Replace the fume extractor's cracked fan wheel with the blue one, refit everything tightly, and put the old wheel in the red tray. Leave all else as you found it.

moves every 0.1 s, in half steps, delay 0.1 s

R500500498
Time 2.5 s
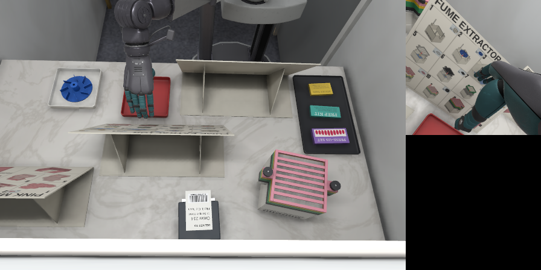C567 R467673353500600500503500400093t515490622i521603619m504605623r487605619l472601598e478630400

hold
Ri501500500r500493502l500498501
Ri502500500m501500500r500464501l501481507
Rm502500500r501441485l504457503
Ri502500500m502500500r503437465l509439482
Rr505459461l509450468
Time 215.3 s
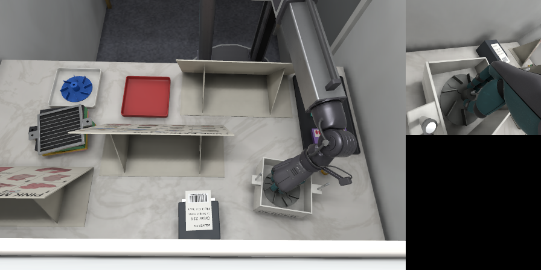C567 R568705296508600504412509453021t515527622i524563623m506563623r492531578l482532570e582650335

R498498500i499493499m499491497r500499496l502500496
R498482500t501515495i499492498m500491496r500499496l502500496
R498466500r500499496l501499496
R498458500r500499496l501499496
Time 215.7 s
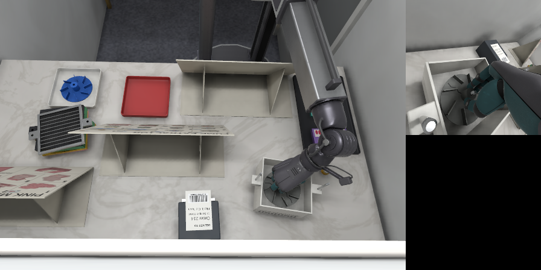C567 R568704296508600504412509453018t516529622i524563623m506562623r492530574l483531565e582649335

R500456498r500499496l501499496
R500458498t501517494r500499496
R498462500t501519493i498492498m499490496r500499496l500500498
R498476500t501521492i498490497m499488495r500499496l500500498
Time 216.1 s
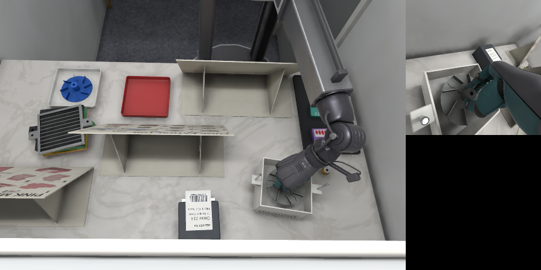C567 R568695296508600504412509453018t515529622i524562623m506562623r492529569l484530560e583641335

Rt502522492r500500496l500501499
Rl500501499
Rr500500497l500501499
R498494502
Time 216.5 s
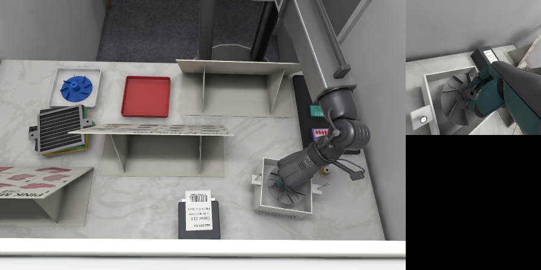C567 R568692296508600504412509453017t515530622i524562623m505562623r492528566l483531558e582638335

R493472518500496498500
R487450536500494500500r499501498
R480440559500490500500
R476440575500486500500t502519493i498491498m500489495
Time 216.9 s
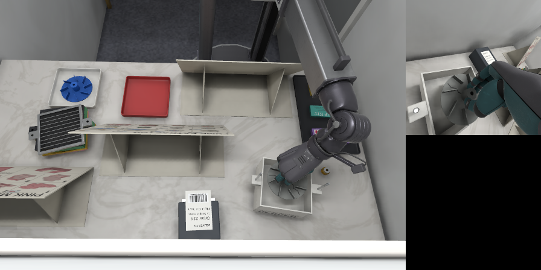C567 R567686299509600504414510451017t515530622i524562622m505562623r492528564l483531557e581633339

R473440583500486500500t501517494i498492498m500490496
R473442581502486500500t502519493i498491498m500489496
R467444581502484502500t502522492i498489497m500488495
R462446579500484502500
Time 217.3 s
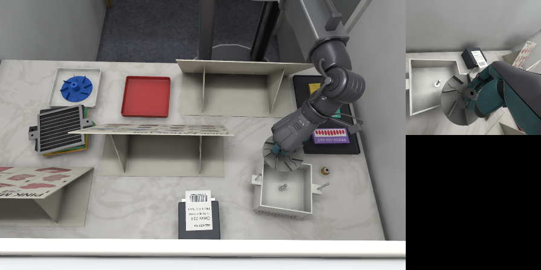C567 R562673317508600505419509442018t515530622i523563623m506563623r492529564l483531556e575623358

R450452574500482500500
R438458570502478500500
R424466564502476500500
R416476555500474502500
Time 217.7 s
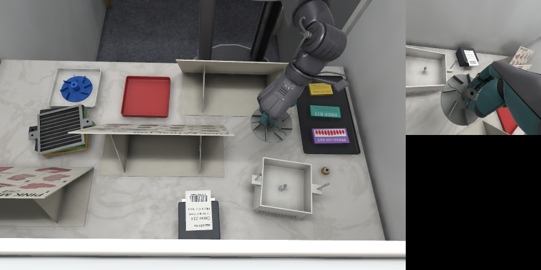C567 R551662334506600506429508431017t515530622i523562623m506563623r492529564l483531556e564614377

R409486545500474502500
R405492537502474500500
R401498529502472500500
R395504525500472502500
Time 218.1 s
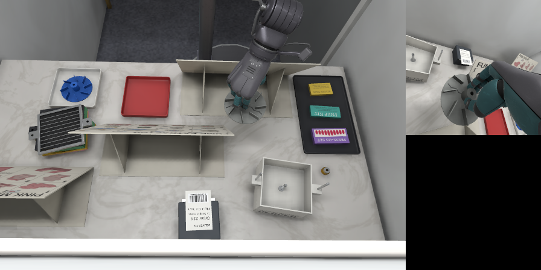C567 R532658344505600507444508418017t515530622i523562623m506563623r492529564l483531556e545611390

R397508521500474502500
R397512519500474502500
R397516521500474502500
R401520525500476500500
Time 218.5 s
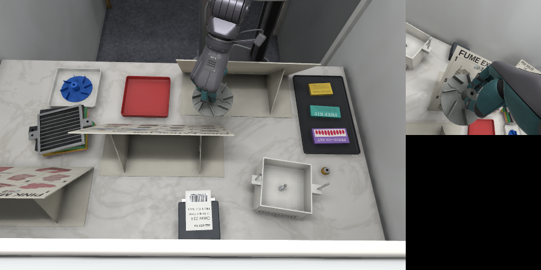C567 R509660349503600507462508408017t515530622i523562623m506563623r492529564l483531556e523613396

R403526529500478500500
R405532533500480502500
R411538537498484502500
R417546541500486502500
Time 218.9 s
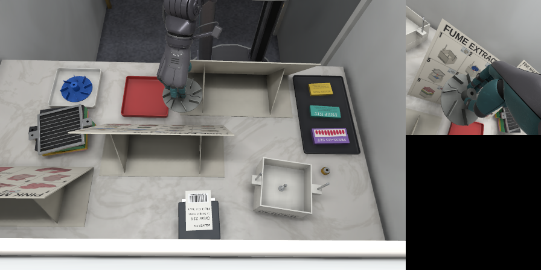C567 R488665356501600507478507403017t515530622i523562623m506563623r492529564l483531556e503617401

R427552546500490500500
R432560550500492500500
R440564554
R446568556
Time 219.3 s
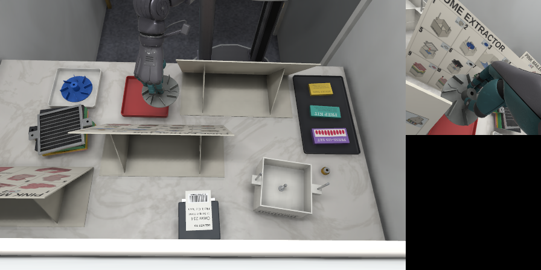C567 R471677366501600506487506401017t515530622i523562623m506563623r492529564l483531556e487627410

R450570556500500502500
R454574553
R461578545
R467582537
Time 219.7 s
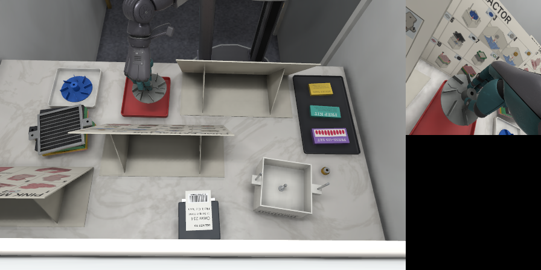C567 R460693379500600506487506401017t515530622i523562623m506563623r492529564l483531556e478640421

R477576523
R490562510
R498534502
R502510500
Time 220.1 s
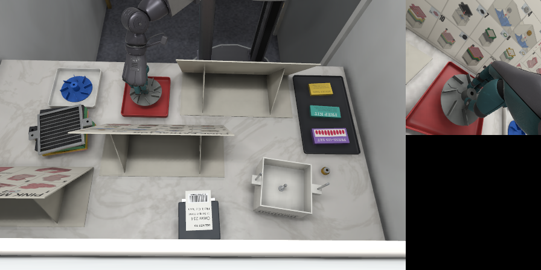C567 R455709384500600506487506401017t515530622i523562623m506563623r492529564l483531556e474653425

R502500498t501518493i499492498m500489495
Rt500515495i500494499m500490496
hold
Ri499493498
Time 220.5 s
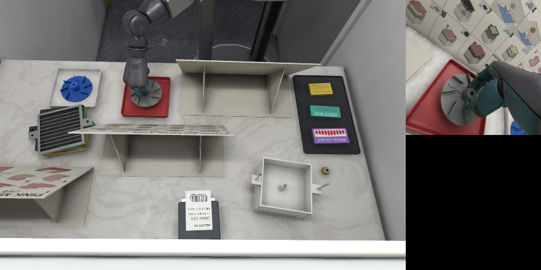C567 R455710385500600506487506401018t515530622i523563623m506563623r492529564l483531556e474654425

R502500498
hold
R502500498
hold
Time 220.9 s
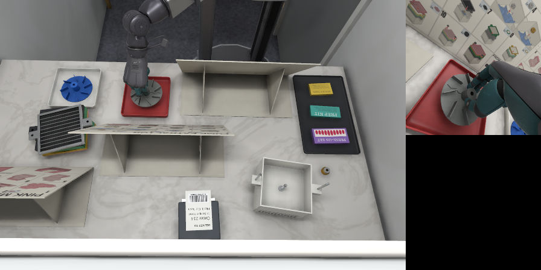C567 R455710384500600506487506401018t514530622i524562623m506563623r492529564l483531556e474654425

hold
R496518494498498502500
R492534492498498506500
R492536494498500506500
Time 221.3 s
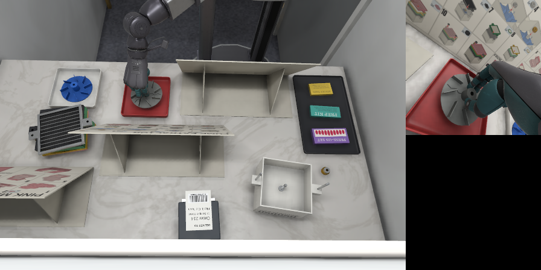C567 R454713384498600505488505401018t514530622i524562622m506563623r492529564l483531556e474655425

R498528498t502517493i499493498m499489495
R500516498t502515495i499494499m499490496
R502506498
Rt502517495i499493499m500490496
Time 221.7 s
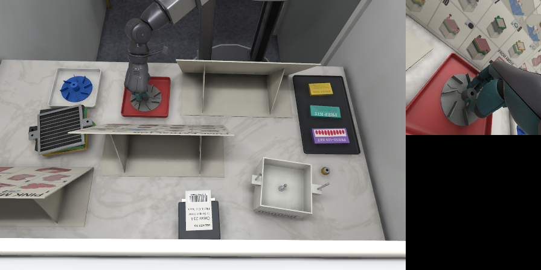C567 R454718384497600504488504401018t514530621i524562623m506562623r492529564l483531556e474660425

Rt503519493i499492498m500489495
Rt502515495i499494498m500491496r500500499
Rt501505499i499498500m500497499
R500504498t500499500i500501500m500501500r499500500
Ri500501500r499500500
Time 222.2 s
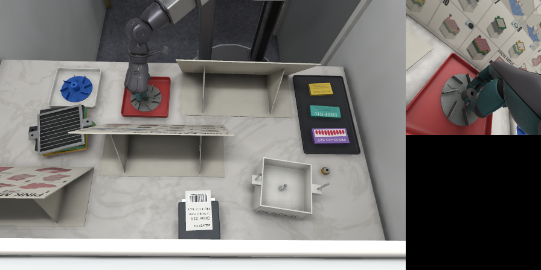C567 R454718384496600504488504401018t514529622i524562623m506563623r492529564l483531556e474660425

R500502498t500499500i500501500m500501500r499500500
Ri500501500m500501500r500500499
Rt500497500i500503500m499503500
R502498498t500493500i500508500m500509500r500500503l500499504
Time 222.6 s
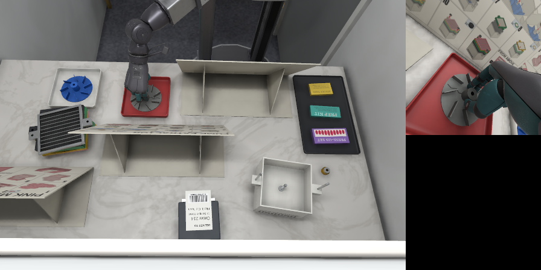C567 R454718384497600504488504401022t514527622i524564623m506564623r491529565l483531556e474661425

R498494498m500507500r500501507l500500505
R480478501502504500500t501497500r500501506l500501509
R456464505502506498500t501501500l500501505
R430468510502508498500r500501503l500500506
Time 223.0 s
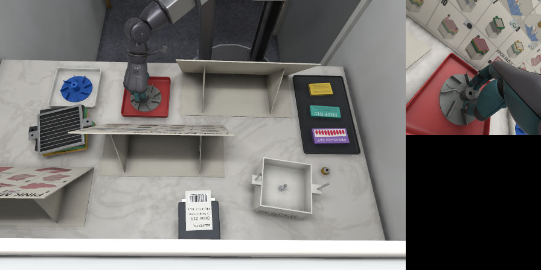C567 R452716384497600505486504401035t514521622i524571623m506572623r492529570l482531561e473659425

R408484513504512498500r500501503l500500505
R398492513504514498500l500501506
R396492513504514498500r499501503
R398492513504514498500m501500500r499501503
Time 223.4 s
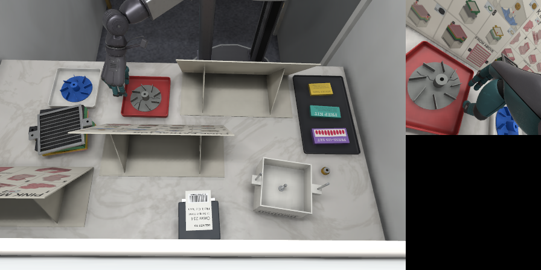C567 R434711387499600507479507403034t515523622i524572623m506572623r492531575l482531568e457655425

R398492513504514498500l500501502
R398492513502514498500
R398492513502514498500
R400492513504512498500
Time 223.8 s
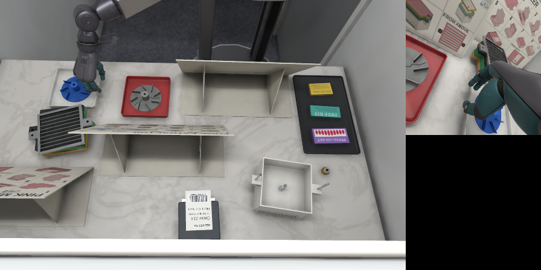C567 R411709390503600509469510405034t515523622i524572623m507572623r491532578l481532570e436653425

R406494513504512500500
R426508510502510500500
R452520506500508500500
R476516501
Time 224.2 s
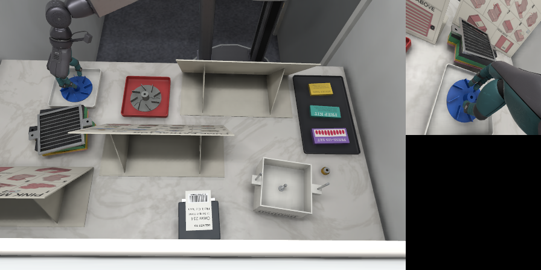C567 R391709393506599511461512409034t515523622i524572623m507572623r491532578l481532570e418653426

hold
hold
hold
hold
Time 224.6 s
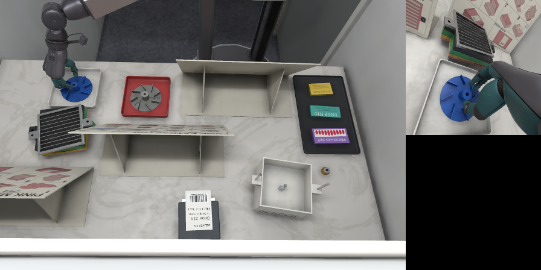C567 R388711394506599511459512409034t515523622i524572623m507572623r491532578l481532570e415655426

hold
R500514496502500500500
R498528494
R498530494502500502500
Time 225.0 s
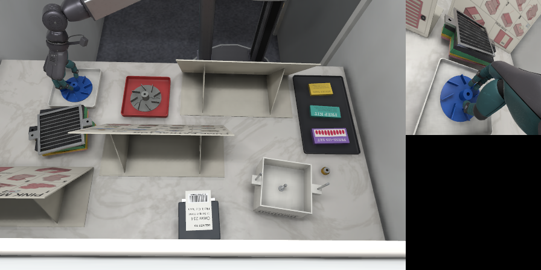C567 R388713393506599511459513409034t515523622i524572623m507572623r491532578l481532570e415655426

R500522496
R502512496
hold
R502500498
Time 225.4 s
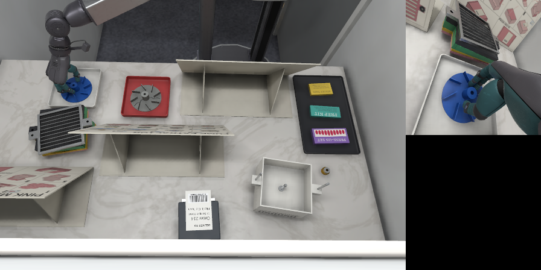C567 R387718393505599512459513410033t515523622i524572623m507572623r491532578l481532570e415660425

hold
Rt500502500i500498500m500497500
Rt500505500i500494500m500494500
hold
Rt500504500i500494500m500494500
Rt500504500i500494499m500494499
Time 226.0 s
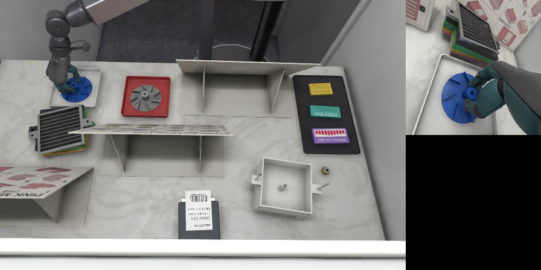C567 R387718393505599512459513410024t515527622i524567623m507567623r491532578l481532570e415660425

Rt500504500i500494499m500494499
Rt500499500i500497500m500499500
Rt501508497i499497499m499496498r500499499l501500499
Rt502517494i498493499m499492497r500499496l502499496
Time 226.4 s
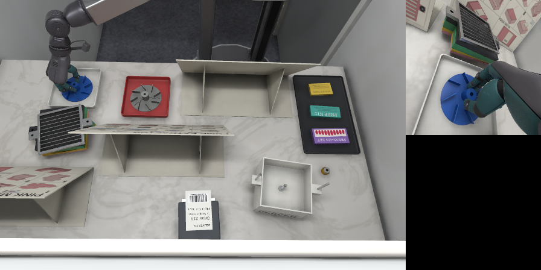C567 R387718393505599512459513410021t515527622i524563623m507563623r491532578l481532570e415660425

Rt503524491i498490497m499489495
R502496498t502522492i498489497r500499496l502500496
R502488498i498488497m500489496r500499496l502500496
R502476498r500499496l502500496
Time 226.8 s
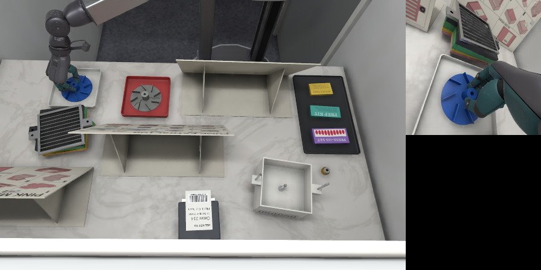C567 R387717393505599512459513410017t515530621i524563623m506562622r491530574l482531566e415660425

R500470498r500499496l501500496
R500472498r500499496l501499496
R502482498
Rr500499496l500500497
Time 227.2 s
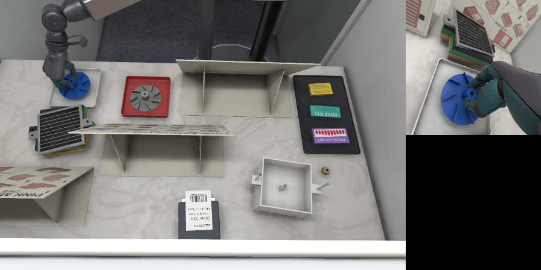C567 R387712393505599512459513410017t515530621i524562623m506562623r491529570l483531560e415655425

hold
Rr500500496l500500498
R504494498r500500496
R514470492
R532448487
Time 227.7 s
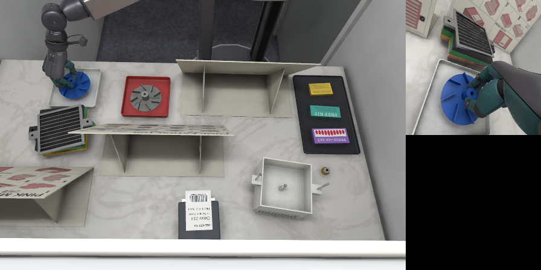C567 R388711393505599512459513410017t515530621i524562623m506562623r492529566l483531557e415654425

R561448478500502500500
R583460471
R595464465500502500500
R597468465
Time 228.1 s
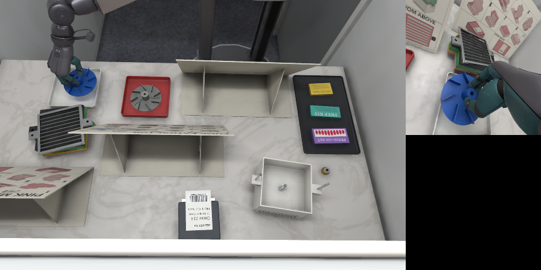C567 R399701389505599512459513410017t515530621i524562623m506562623r492528565l483531557e427645422

R599468463500502500500
R595468465
R597466463500502498500
R595468465500502498500
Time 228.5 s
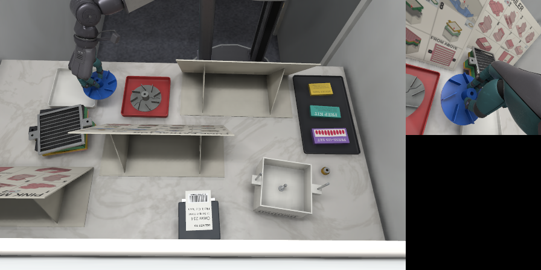C567 R420694381504599512457512410017t515530621i524562623m506562623r492528565l483531557e447639417

R597468465
R595468465500502500500
R595470465
R595468465500502500500
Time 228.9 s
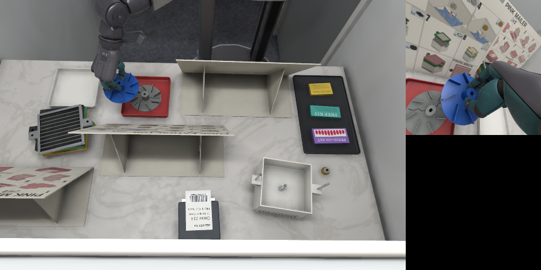C567 R441687374504599511456512411017t515530621i524562623m506562623r492528565l483531557e466633412

R595468465
R595470465498502498500
R595468465498502498500
R597468467500504500500
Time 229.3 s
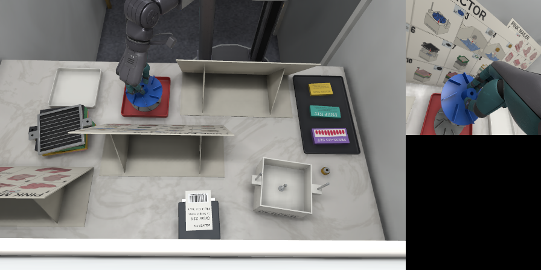C567 R462680367504599511454512412017t515530621i524562623m506562623r492528565l483531557e485628407

R597472469500504500500
R597472469500506498500
R599472469500508498500
R597472471498508500500
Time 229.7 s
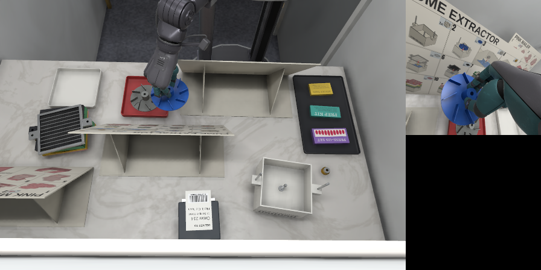C567 R483673360505599511451512414017t515530621i524562623m506562623r492528565l483531557e504623402

R599474473498510500500
R601476475500514500500
R601478477500516500500t501521492m499489495r500501497
R601480479500516500500
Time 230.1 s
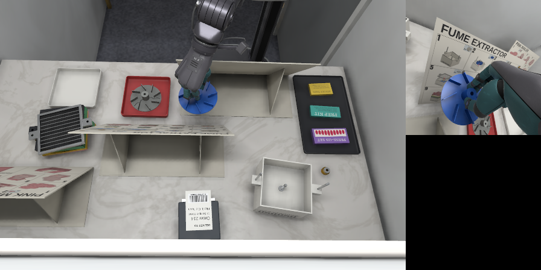C567 R505667355505599510444511418017t515530621i524562623m506562623r492528565l483531557e523618398

R603482477500518498500
R601486473500520500500
R595496463500522500500
R592504451498522500500
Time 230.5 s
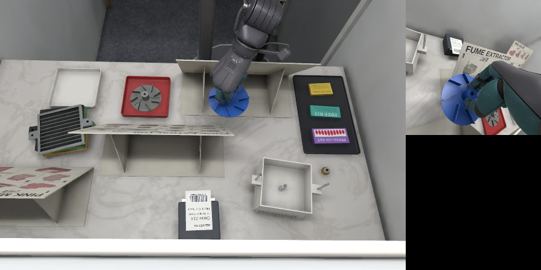C567 R527664350505600508433510427017t514530621i524562623m506562623r492529564l483531556e544615393

R584514439498520500500
R576520430500518500500
R566528422500518500500
R557534418500518500500
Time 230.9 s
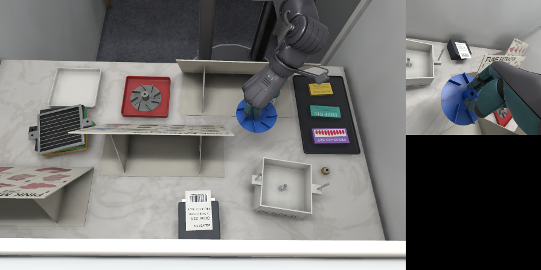C567 R546666338506600507422509438017t514530621i524562623m506562623r492529564l483530556e562617379

R549538415500516498500
R545540411498516500500
R541542409498516500500
R539542413498514500500
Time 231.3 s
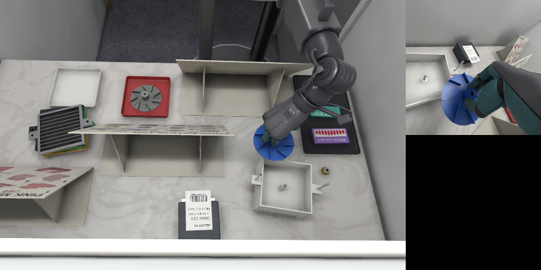C567 R558674319506600506414509449017t514530621i524562623m506562623r492529564l483530556e573624358

R537542413498514500500
R537542419498514500500
R526544437500510500500
R515544458500506500500
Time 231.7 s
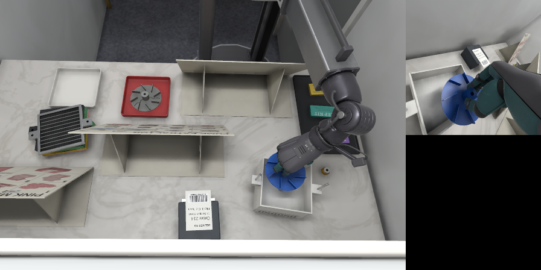C567 R566684301507600505409508459017t514530621i524562623m506562623r492529564l483530556e583631338

R507526482
R502508496
hold
hold
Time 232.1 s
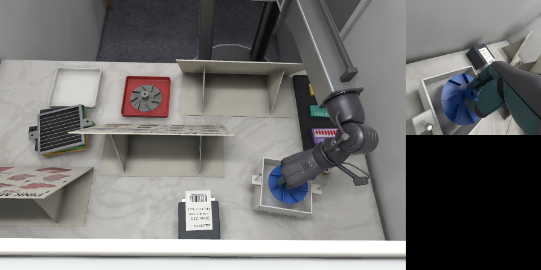C567 R569690295507600505408508461017t514530621i524562623m506562623r492529564l483530556e585637332

hold
hold
R496500500
hold
hold
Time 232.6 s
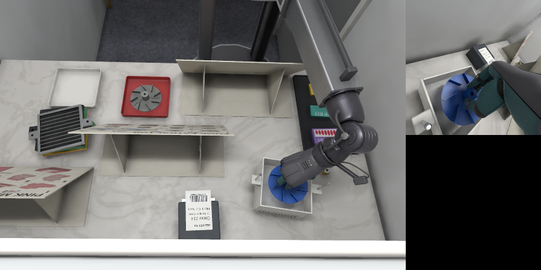C567 R568690295507600505408508461017t514530621i524562623m506562623r492529564l483530556e585637332

R498498500
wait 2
R498510500498500500500
R498520500496500500500
R498520500
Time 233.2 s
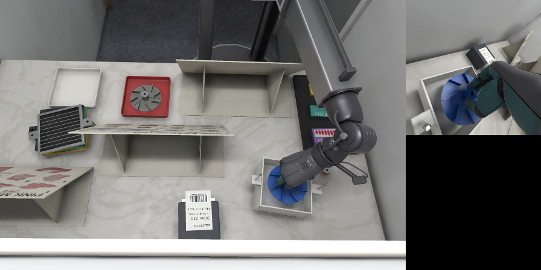C567 R568691296507600504408508461017t514530621i524562623m506562623r492529564l483530556e585638332

R498514500498500500500
R498510500
R498508500
hold
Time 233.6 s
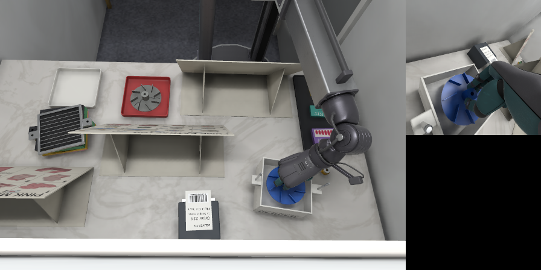C567 R568694296507600503408507461017t514530621i524562623m506562623r492529564l483530556e585641333

hold
hold
R498514500
R498528500
R500532500
